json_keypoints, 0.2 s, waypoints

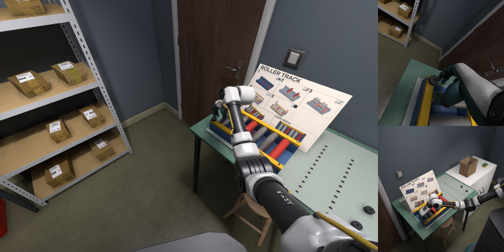R 647 -300 96, 0 0 -100, 97 26 -1, 34, tips 15 23 124, 24 73 126, 6 71 126, -10 41 66, -22 39 59. Base. Camera 73 -19 653, 69 -14 -71, -20 -98 0
{"arm": {"points": [647.6, -300.1, 215.6, 620.7, -307.4, 95.8, 673.2, -293.4, 95.5], "thumb": [14.9, 22.7, 124.2], "index": [24.1, 73.0, 125.5], "middle": [6.1, 71.2, 125.7], "ring": [-10.2, 40.6, 66.1], "little": [-21.6, 39.0, 59.4]}, "base": [0.0, 0.0, 0.000]}

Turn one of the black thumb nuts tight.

{"arm": {"points": [663.7, -293.0, 216.3, 638.1, -300.2, 96.4, 688.7, -286.9, 96.2], "thumb": [15.1, 23.4, 124.6], "index": [23.1, 69.4, 124.9], "middle": [6.2, 69.7, 125.2], "ring": [-10.3, 39.9, 65.7], "little": [-21.4, 39.0, 59.5]}, "base": [-0.1, -0.2, -0.001]}
